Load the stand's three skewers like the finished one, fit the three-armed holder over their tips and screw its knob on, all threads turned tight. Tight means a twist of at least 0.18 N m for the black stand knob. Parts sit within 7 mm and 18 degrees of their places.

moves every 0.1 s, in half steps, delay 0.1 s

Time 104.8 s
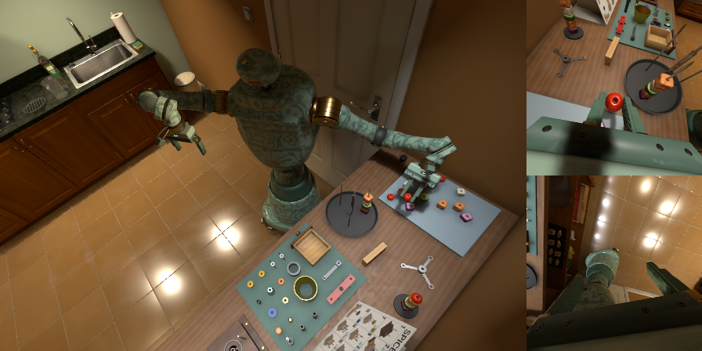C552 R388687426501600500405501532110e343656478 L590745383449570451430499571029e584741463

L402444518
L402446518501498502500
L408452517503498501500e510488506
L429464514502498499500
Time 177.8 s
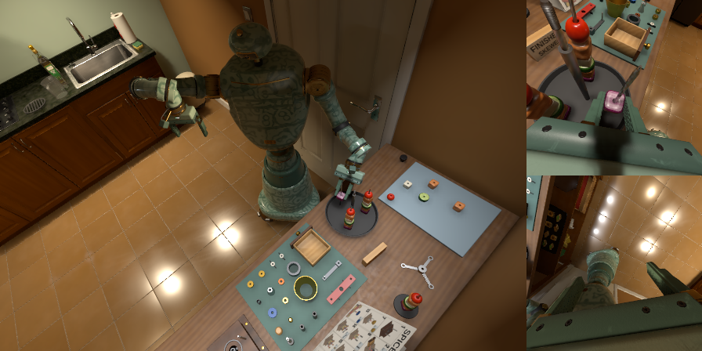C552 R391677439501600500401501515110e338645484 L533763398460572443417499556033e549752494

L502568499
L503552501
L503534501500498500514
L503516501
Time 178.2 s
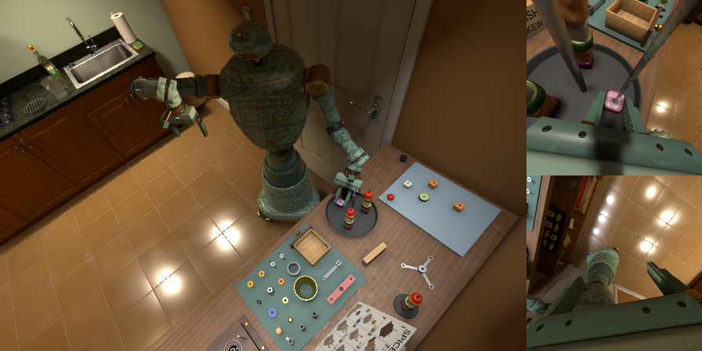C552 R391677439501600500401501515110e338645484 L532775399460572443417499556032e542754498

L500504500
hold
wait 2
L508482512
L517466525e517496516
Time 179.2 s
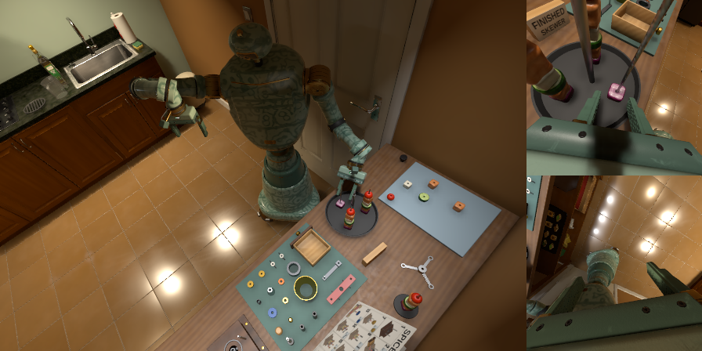C552 R391677439501600500401501515110e338645484 L537770404463572441415500552046e545753504

L588478514498464501500e506496517
L599482510500462500500e507496510
L606488509502462499500e508496503
L608492510502462499500e510496497
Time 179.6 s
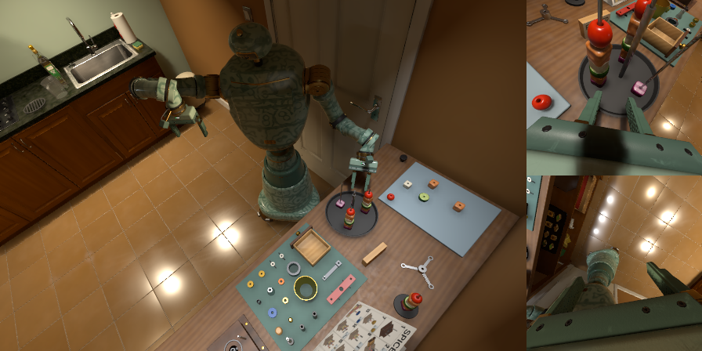C552 R391677439501600500401501515110e338645484 L557763408480571433404499528043e547752508

L613496510500462500500e512498494
L614500507500462500500e514498488
L617502506502460499500e515496481
L617504506502460499500e515496477
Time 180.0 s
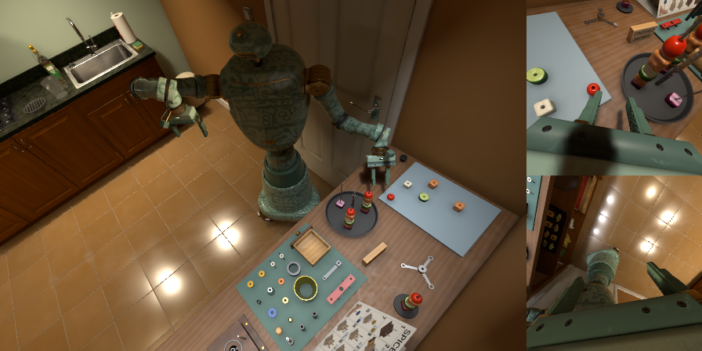C552 R391678439501600500401501515110e338645484 L577762410496572430400499504043e550751507

L618508507502462499500e517496471
L617510506501462497500
L618512503499462498500
L621516504500460500500
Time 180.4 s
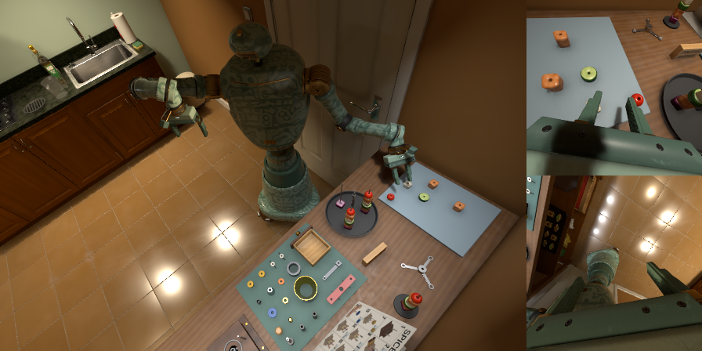C552 R391677439501600500401501515110e338645484 L604764412518573434403499474043e554750501

L615518505500462500500
L605516503501466497500
L580514502501474497500
L555510501499480498500
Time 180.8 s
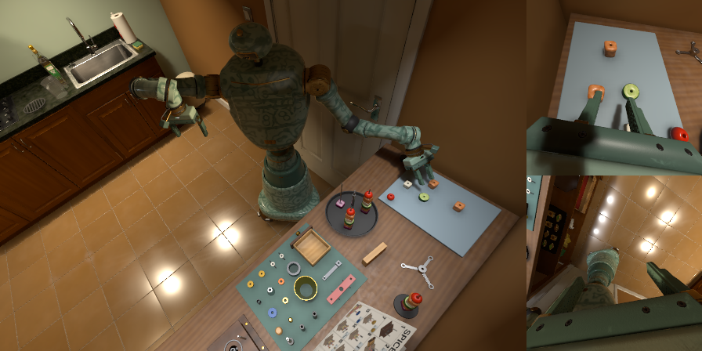C552 R391677439501600500401501515110e338645484 L628767412534573441414499450043e560747494

L528504502
L509500500500496500500
hold
L500500500
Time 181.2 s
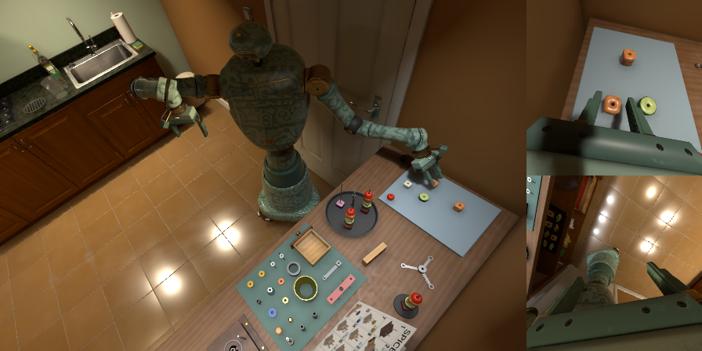C552 R391677439501600500401501515110e338645484 L635769413540572444418500442043e562746491

hold
hold
L500512500
L499524498
L500530500e489506496
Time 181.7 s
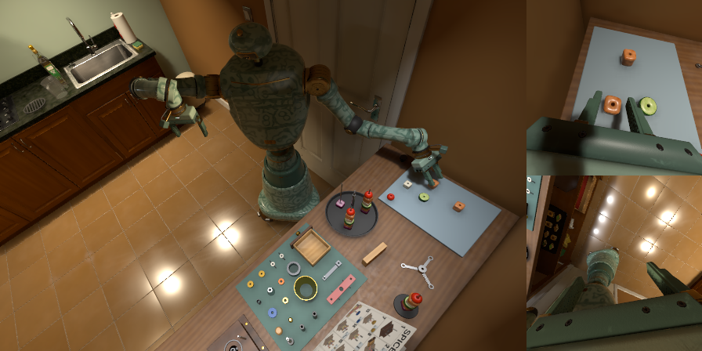C552 R391677439501600500401501515110e338645484 L635769412540573444419500442043e562746491

L500526500502500499497
L500516500
L500506500500500500497
hold
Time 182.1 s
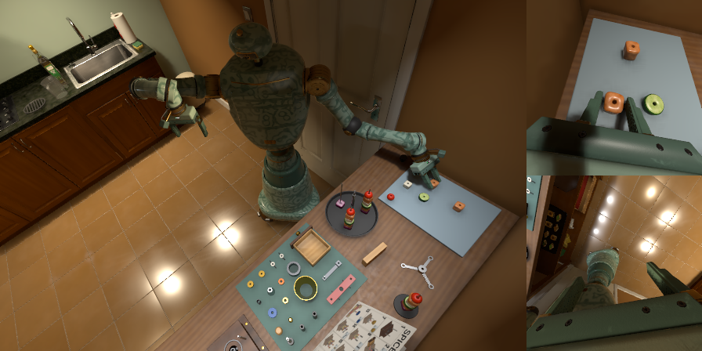C552 R391677439501600500401501515110e338645484 L635775412540573444418500442040e560746490

L501500502500500500497
hold
L498500501500500500497
hold
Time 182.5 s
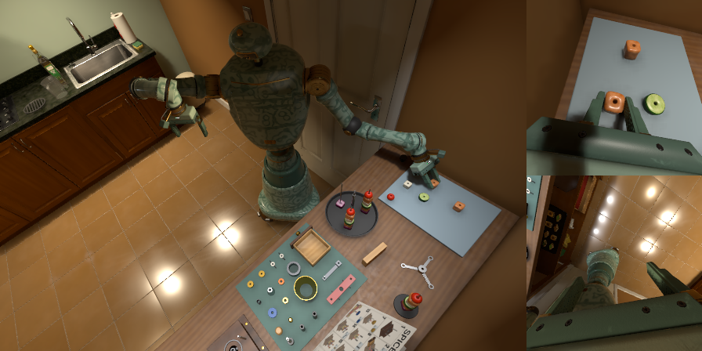C552 R391677439501600500401501515110e338645484 L635775412540573444418500442034e560746490

L500498500500500500497
hold
hold
hold
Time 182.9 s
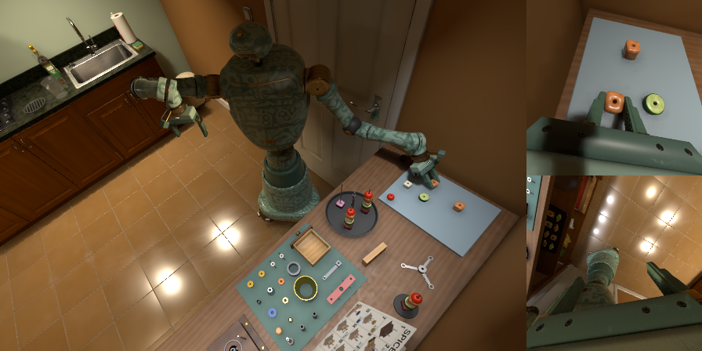C552 R391677439501600500401501515110e338645484 L635775412540573444418500442031e560746490

hold
L499478503
L494454501
L476434497500508500500
L452426493503516501500
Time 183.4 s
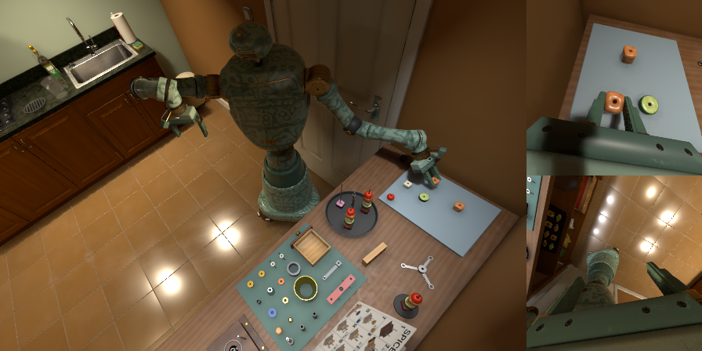C552 R391677439501600500401501515110e338645484 L634769412539573444418500442031e561746490

L424432487504526503500
L402448480504532503500e492506506
L390456477503536501500e488508506
L385458477500538500500e491506509
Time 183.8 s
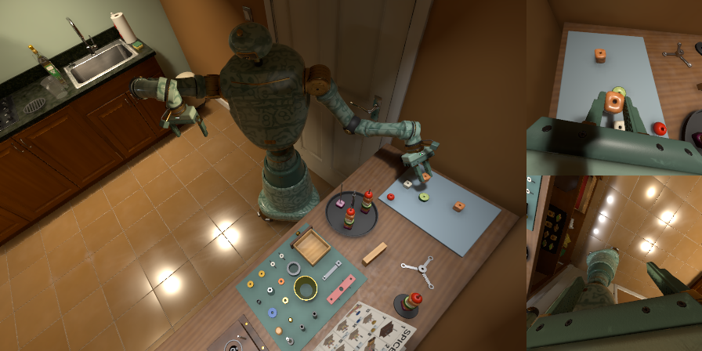C552 R391677439501600500401501515110e338645484 L618756409528574439409500459031e561746491

L386460479500540500500e497502508
L385460480499540503500e503498505
L384460478499540503500e507494501
L384460478499540503500e513492498
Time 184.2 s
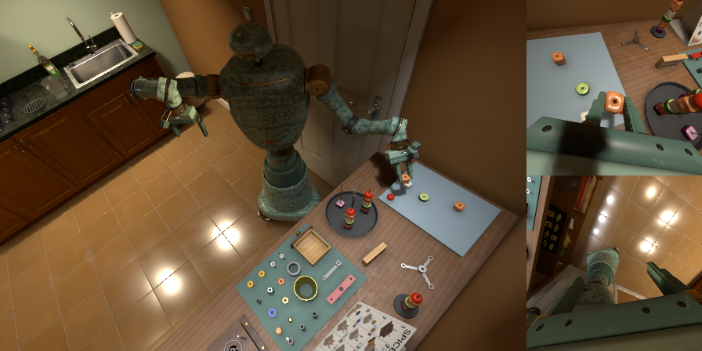C552 R391677439501600500401501515110e338645484 L595747405511574434401500484031e559747493

L385460482498540501500e517490494
L385460482498540501500e519488488
L384462483498540501500e522486482
L385462485499540503500e524482477
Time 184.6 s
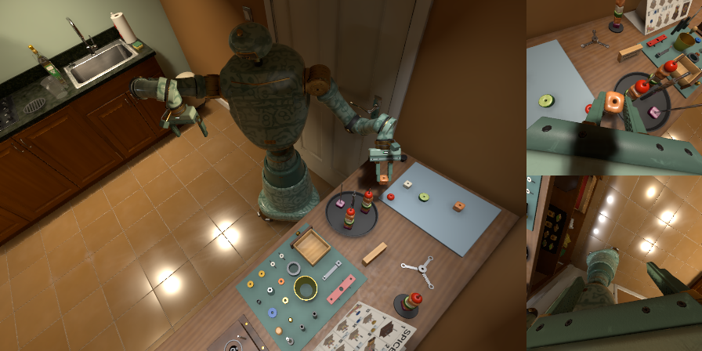C552 R391677439501600500401501515110e338645484 L571739400492573432401500512031e562745492

L385462489499540503500e525480469
L385460489499542503500e524478463
L386462493499540503500e521476458
L398466498499536503500e518476460
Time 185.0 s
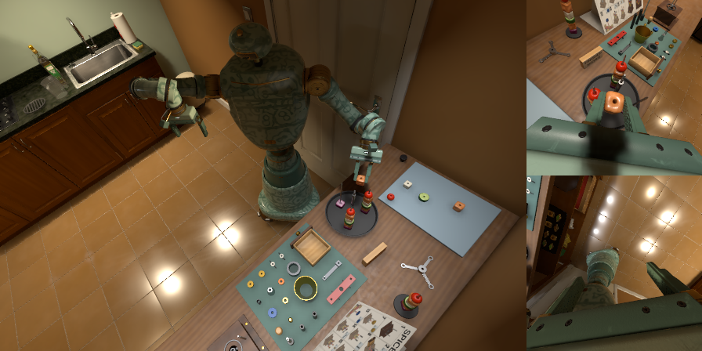C552 R391677439501600500401501515110e338645484 L551732398475573436406500535031e567741486

L420474502498528501500e512482467
L445482503498520501500e508488476
L470490502501512502500e504494487
hold
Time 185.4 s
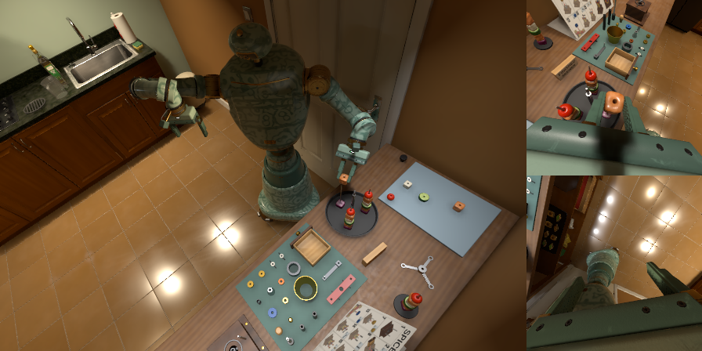C552 R391678439501600500401501515110e338645484 L533726397462572442416500554031e570737479

hold
hold
hold
L501510502
L501520502
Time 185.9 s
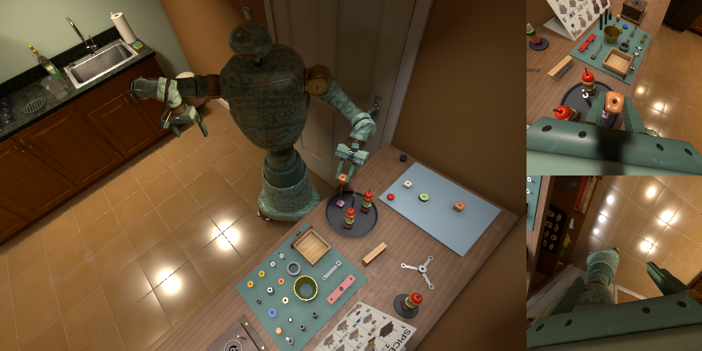C552 R391677439501600500401501515110e338645484 L532726397461572443417499555031e570737478

L501526502
L500526500
L500538500
L500552500e453538526
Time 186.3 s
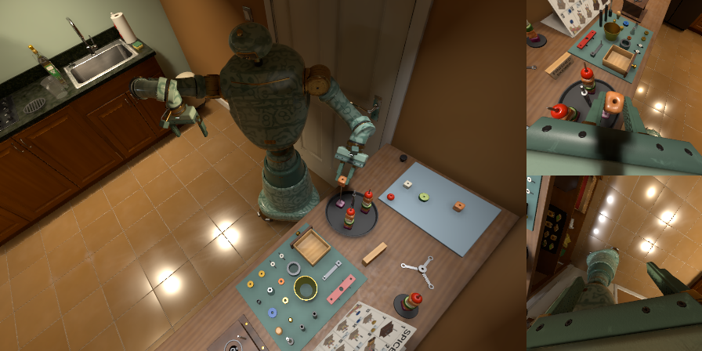C552 R391677439501600500401501515110e338645484 L532731398461572443417499555031e567740480

L501574502e433548536
L501590502e423550543
L500598500e427542546
L500600500e430534544
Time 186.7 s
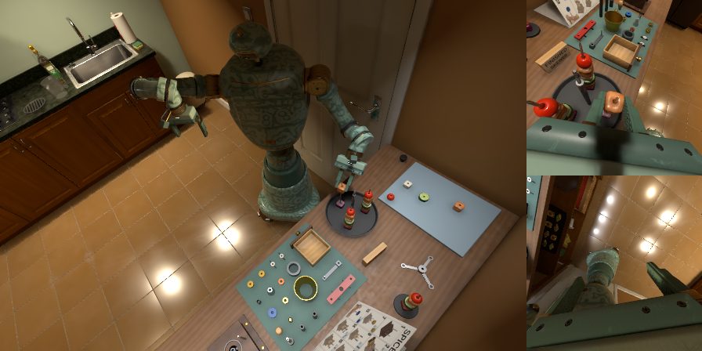C552 R391677439501600500401501515110e338645484 L532746398461572443417498556031e555749487

L501592502499498498500e442524536
L503576501e456516529
L503554501e471510517
L501536502500500500514
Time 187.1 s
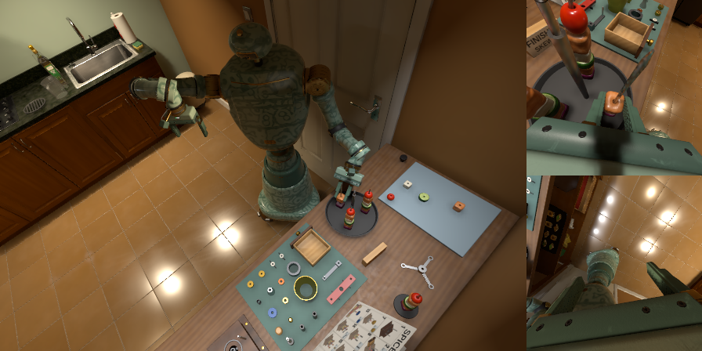C552 R391678439501600500401501515110e338645484 L532764398461572443417499555031e543754495

L501518502
hold
L500500500
hold
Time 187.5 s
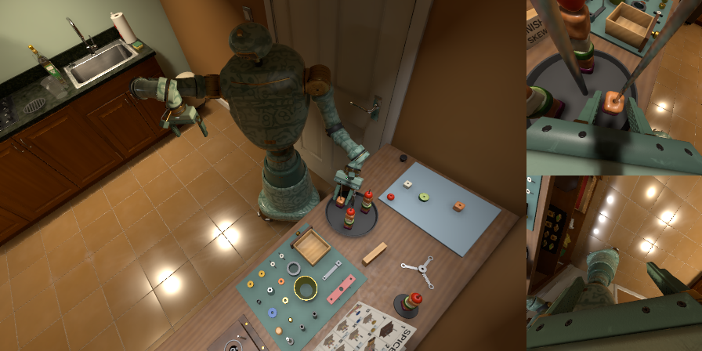C552 R391677439501600500401501515110e338645484 L532770398461572443417499555045e540755496

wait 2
L509482513
L520464526
L540450536500494500500
L561450536500488500500e541484524
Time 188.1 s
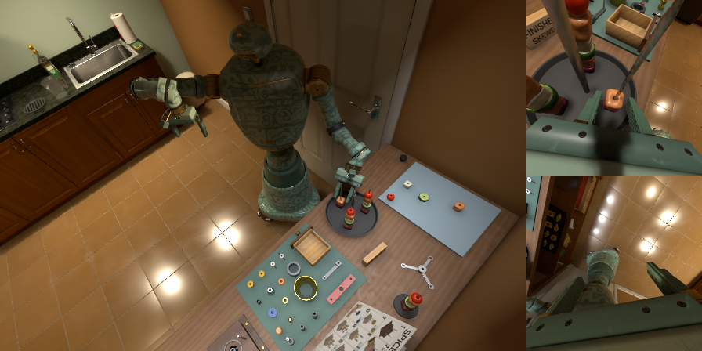C552 R391678438501600500401501515110e338645484 L534767401461572443417499555045e543754498

L590466522502478499500e533486517
L611484502502470499506e526490503
L621498490503464501500e521492492
L623504487502464499500e517494485
